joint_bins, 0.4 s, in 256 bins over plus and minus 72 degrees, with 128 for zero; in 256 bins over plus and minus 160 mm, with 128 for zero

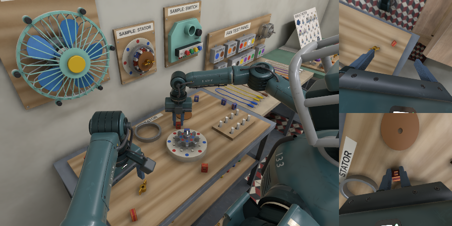R joints 102 9 -110 57 -70 82 -93, 581 -68 35, -1 0 -100, -68 -73 1, 21. L joints 146 68 -127 114 -66 97 -131, 369 330 158, -1 0 -100, -14 99 0, 110. Torso joints 294. Base. Camera 39 463 642, 60 -54 -59, -67 -74 -1

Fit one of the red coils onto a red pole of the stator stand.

132 128 131 128 130 133 123 1 128 128 128 128 128 128 128 255 128 128 128 128
